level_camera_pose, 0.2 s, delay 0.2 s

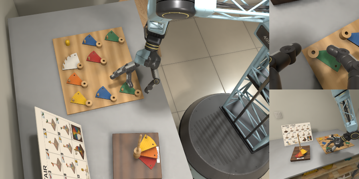R 104 1355 746, -23 74 -63, -95 -4 30, 52, tips 0 -39 176, 30 125 156, 0 37 178, -30 125 157. Camera 1433, 5 88 47, 100 -6 0
R526839436477574437405496530052t500500500i500500500m500500500r500500500

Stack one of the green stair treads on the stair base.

R526845437477574437405496530040t500506500i500501500m500494500
